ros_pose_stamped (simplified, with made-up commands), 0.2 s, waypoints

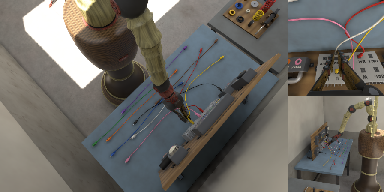R 671 106 82, 70 16 -70, -21 98 1, 12. Base. Camera 679 -135 1046, -25 12 -96, 55 83 -4
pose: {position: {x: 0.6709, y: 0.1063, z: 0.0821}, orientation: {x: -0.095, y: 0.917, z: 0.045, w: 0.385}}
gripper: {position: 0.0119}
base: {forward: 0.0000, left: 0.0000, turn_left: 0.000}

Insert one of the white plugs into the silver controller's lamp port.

pose: {position: {x: 0.6886, y: 0.1113, z: 0.0841}, orientation: {x: -0.094, y: 0.917, z: 0.045, w: 0.384}}
gripper: {position: 0.0000}
base: {forward: 0.0002, left: 0.0000, turn_left: -0.001}
